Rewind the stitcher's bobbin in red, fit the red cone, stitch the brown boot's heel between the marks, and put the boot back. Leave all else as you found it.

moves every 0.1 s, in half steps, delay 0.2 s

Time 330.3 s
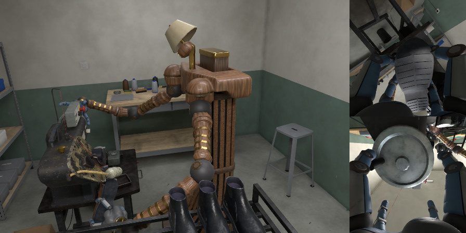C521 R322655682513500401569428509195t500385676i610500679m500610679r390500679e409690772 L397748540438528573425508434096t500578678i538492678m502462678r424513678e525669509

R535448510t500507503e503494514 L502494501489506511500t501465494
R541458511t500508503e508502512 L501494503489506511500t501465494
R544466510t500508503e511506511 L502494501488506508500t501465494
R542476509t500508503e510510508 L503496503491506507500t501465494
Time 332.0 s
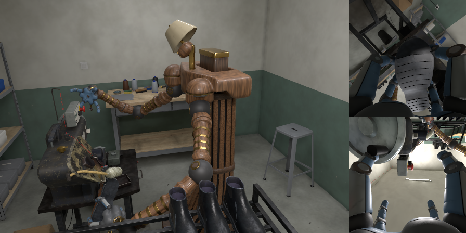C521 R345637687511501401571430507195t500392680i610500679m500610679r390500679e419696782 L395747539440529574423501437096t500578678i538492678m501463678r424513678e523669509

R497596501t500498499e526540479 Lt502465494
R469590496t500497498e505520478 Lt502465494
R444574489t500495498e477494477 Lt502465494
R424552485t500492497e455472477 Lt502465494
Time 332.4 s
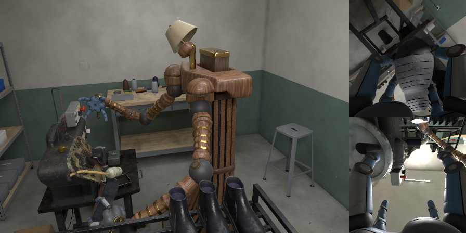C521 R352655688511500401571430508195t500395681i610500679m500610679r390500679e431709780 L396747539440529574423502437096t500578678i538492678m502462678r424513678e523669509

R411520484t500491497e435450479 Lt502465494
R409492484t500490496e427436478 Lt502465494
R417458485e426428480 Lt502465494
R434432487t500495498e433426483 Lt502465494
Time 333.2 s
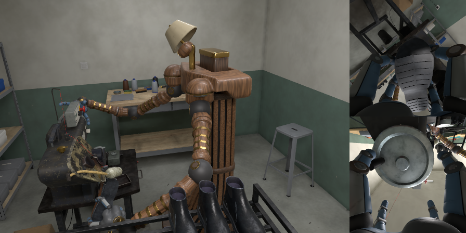C521 R322655682513500401569428508195t500385676i610500679m500610679r390500679e409690773 L395747539440529574422501437096t500578678i538492678m502462678r424513678e523669509

R534448508t500507503e502494512 L478480491480514517500t502465495
R540458508t500508503e508502512 L479480493481514520500t502465495
R546466510t500509504e511506511 L484482496484512517500t502465494
R544476510t500508503e511510509 L490488498486508512500t502465495
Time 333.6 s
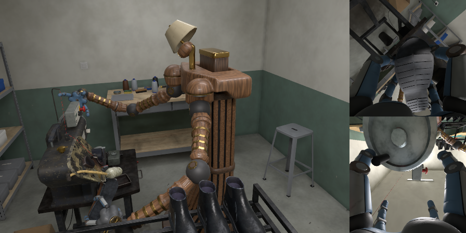C521 R325640683512501401570429507195t500385677i610500679m500610679r390500679e408685776 L392744537441529575420491441096t500578678i538492678m502462678r424513678e519669510

R528486505t500508503 L496492500490506509500t502465495
Lt502465495
R504500502 Lt502465495
Lt502465495
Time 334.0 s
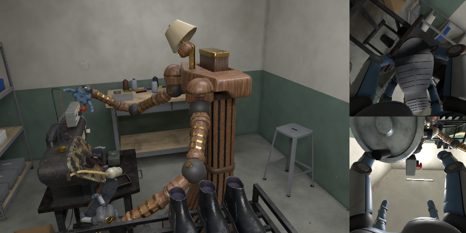C521 R332635684511501401571430507195t500392679i610500679m500610679r390500679e411687779 L388742536443530577418482446096t500578678i538492678m502462678r425513678e515668510

Rt500502501 L506498502t502465495
Lt502465495
R510500502t500501501 Lt502465495m492541476
R544500510 Lt502465495
R580506516t500501500e542544520 L505498504495502502500t502465495
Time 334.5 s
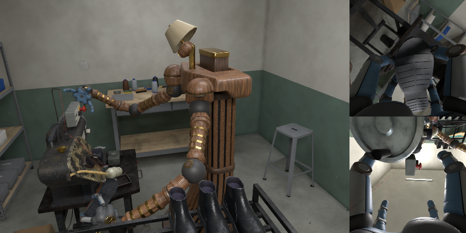C521 R332635684512501401571430508195t500392680i610500679m500610679r390500679e411687779 L388742536443530577418481446096t500578678i538492678m502462678r425513678e515668510

R592528519e557560520 L506498502t502465495m492541477
R581554519e562568508 Lt502465495
R555578514e556566495 Lt502465495m491541476
R528592510t500498499e547558485 L503500503497502503500t502465495
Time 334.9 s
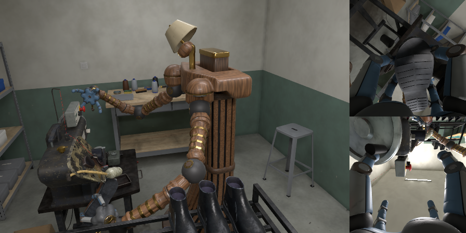C521 R347639687511501401571430507195t500393680i610500679m500610679r390500679e420696783 L388742536443530576418481446096t500578678i538492678m502462678r425513678e515668510

R497596503e526540479 Lt502465495
R469590496t500496499e506520476 Lt502465495m491540478
R444572489t500494498e477494477 Lt502465495m491540477
R424550485t500493498e455472479 Lt502465495
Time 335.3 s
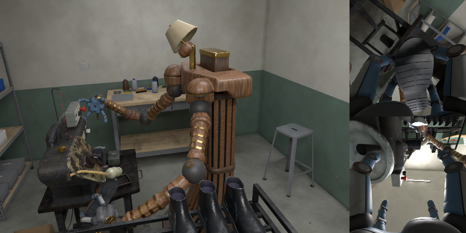C521 R351658688512500401571430508195t500395680i610500679m500610679r390500679e431709781 L388742536443529576418482446096t500578678i538492678m502462678r425513678e515669510

R412520483e436450477 Lt502465495m491541477
R410494482t500492497e427436478 Lt502465495
R417460485e426428480 Lt502465495m491540477r538464491
R433432489t500495498e433426483 Lt502465494
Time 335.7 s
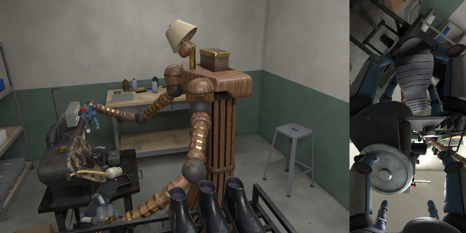C521 R334667685513500401570429509195t500393680i610500679m500610679r390500679e423705776 L388742536443529576418482446096t500578678i538492678m502462678r425512678e515669510

R459410494e447434491 Lt502465495
R486404498e463446500 L504496502494502504500t502465495
R507414503t500502501e480464507 L494490500490506509500t502465495
R524432506t500505502e492480508 L486482498485512515500t502465495
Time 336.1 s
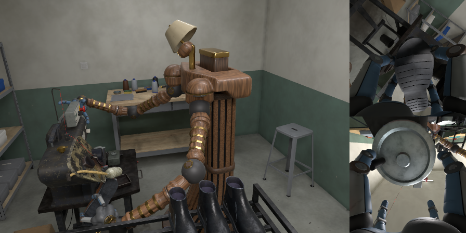C521 R321653682513501401569428508195t500385677i610500679m500610679r390500679e409690773 L388742536443529577418481446096t500578678i538492678m502462678r425512678e515669510

R534450508t500506503e502496510 L479476498481514518500t502465495
R540458508t500507503e508502512 L481476499481514518500t502465495m491541476
R546466510t500508503e510506513 L487478501485512515500t502465495m491541477
R544474510t500509503e511508511 L490482502488508512500t502465495
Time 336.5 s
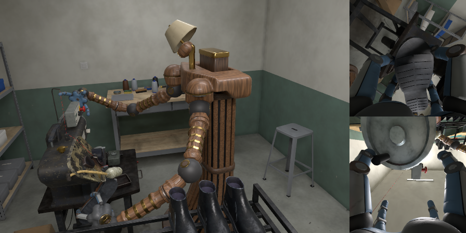C521 R325639683512501401570429507195t500385677i610500679m500610679r390500679e408685776 L384738535445530578417470453096t500578678i538492678m502462678r425512678e511668511

R528486505t500508503 Lt502465495m490540477
R512496503t500506503 Lt502465495
Lt502465495m489541477
R504500502 Lt502465495
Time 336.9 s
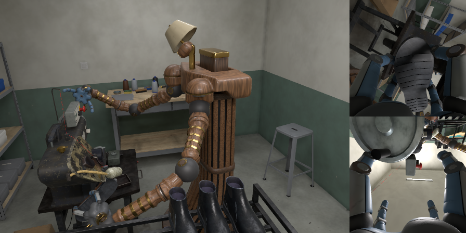C521 R332635684511501401571430508195t500391679i610500679m500610679r390500679e411687780 L382736535446531579417463458096t500578678i539493678m503462678r425512678e508667511

Rt500503501 Lt502465494m489540477
L505496504t502465494
R512500503t500502500 Lt502465494
R544500510 Lt502465495
R579506518t500501500e542544520 L505498504t502465495
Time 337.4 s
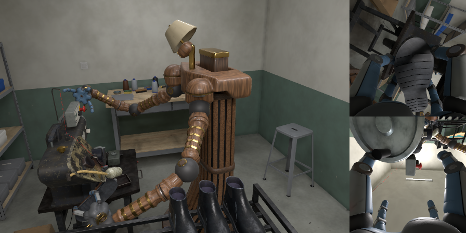C521 R332635684512501401571430508195t500392680i610500679m500610679r390500679e411687780 L382736535447530579417463458096t500578678i539493678m503462678r425512678e508667511

R591530521e557560520 Lt502465495
R581554519e562568508 Lt502465495
R555576514e556566495 Lt502465495
R529590508t500499500e546558484 Lt502465495
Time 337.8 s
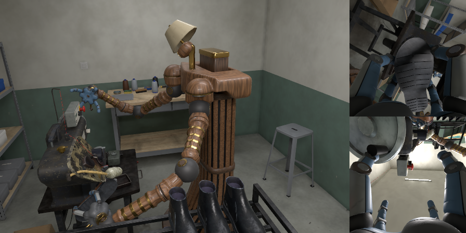C521 R345637687511501401571430507195t500393679i610500679m500610679r390500679e420696783 L382736535446530579417463458096t500578678i539493678m503462678r425512678e508667511

R499594502t500498499e526540479 Lt502465495
R472590495t500496499e506518476 Lt502465495
R443572491e477494477 Lt502465495
R423552487t500493498e454472476 Lt502465495m488540477
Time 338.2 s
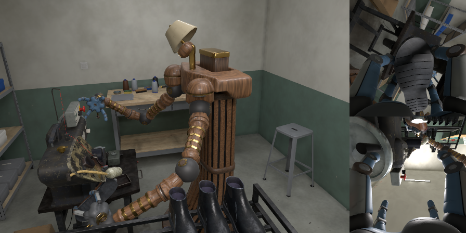C521 R352655688511500401571430508195t500395680i610500679m500610679r390500679e431709781 L382736535446531579417463458096t500578678i539493678m503462678r425512678e508667511

R411522484t500492497e436452477 Lt502465495
R409492484e425436477 Lt502465495
R417458485t500493497e425426482 Lt502465495
R434432487 Lt502465495
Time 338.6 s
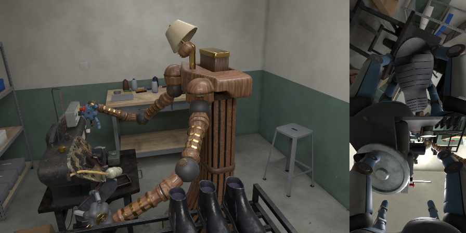C521 R337667685513500401570429509195t500394680i610500679m500610679r390500679e423705776 L382736535446531579417463458096t500578678i539493678m503462678r425512678e508667511

R459412494 Lt502465495
R486404498 L503496503t502465495
R507414503t500503501e480462507 L494484504489508511500t502465495r538465491
R524432506t500505502e492476514 L483472504483514519500t502465495
